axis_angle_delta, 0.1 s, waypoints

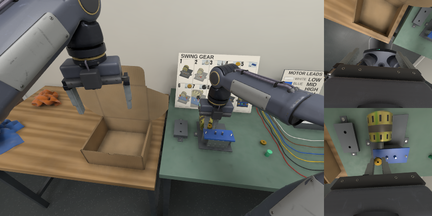R 422 -278 104, 1 -1 -100, -26 -96 1, 20. L 369 78 300, 0 0 -100, 0 -100 0, 110. Base. Camera 56 -16 535, 76 -14 -64, -18 -98 0

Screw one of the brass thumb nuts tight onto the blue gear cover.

right position: -0.3 0.8 -1.3; rotation: 0.17 -0.01 0.99 3.0; gripper: 0.0
left position: 0.1 -0.1 0.0; rotation: -0.52 -0.85 -0.02 0.1
base: 0.0 0.0 0.1
